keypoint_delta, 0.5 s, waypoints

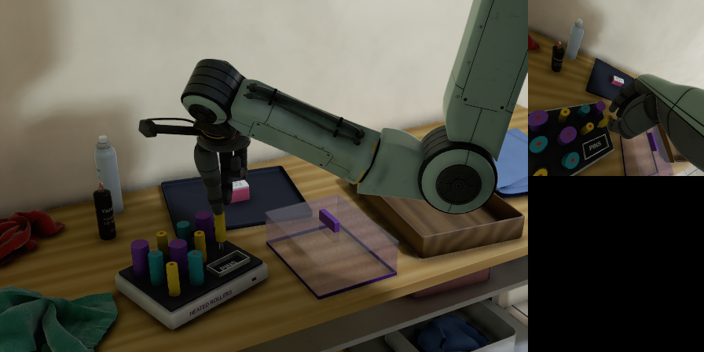R -93 553 1046, 0 100 0, 5 0 100, 14, tips 19 42 148, 30 75 150, 7 75 149, -14 51 68. Base. Camera 691, -1 44 90, 100 3 0

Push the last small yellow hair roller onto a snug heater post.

R499501507501500506500500495t500502500i500495500m501497500r500497512 B500500500
